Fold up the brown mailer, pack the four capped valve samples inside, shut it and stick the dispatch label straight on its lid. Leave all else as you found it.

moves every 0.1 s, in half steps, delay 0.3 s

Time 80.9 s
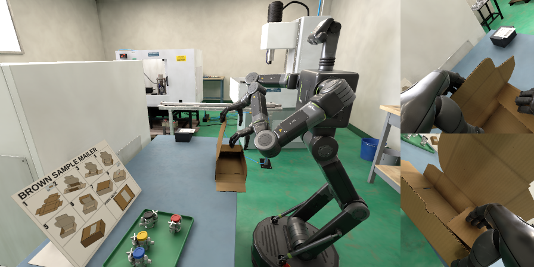C520 R553635553471595489409469473078t515500624i521593626m504593626r488594622l472595607e586540619 L537586531488599505591513460083t515502624i521404625m504404625r487403622l472403606e565588455

hold
R510504500502488491500e511494514
R514508501505476485500e519486525
R515508503505472485500e521486525
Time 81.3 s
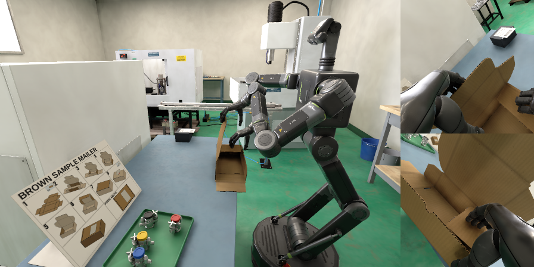C520 R553635553471595489409469473078t515500624i521593626m504593625r488594622l472595607e586540619 L537586531488599505591513460083t515502624i521404625m504404625r487403622l472403606e565588455

R513506502504482489500m500495500e513494514
Re505498507
hold
hold
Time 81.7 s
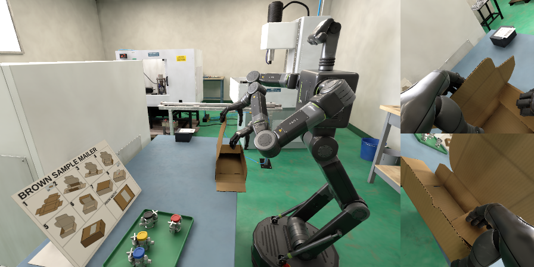C520 R555635553480597489412477459078t515500624i521593626m504592625r488595622l472595607e589537623 L537586531488599505591513460083t515502624i521404625m504404625r487403622l472403606e565588455

Rm499498500
Rm499499500r500498500
R504502499500498498500
R504500501501490496500m499500500
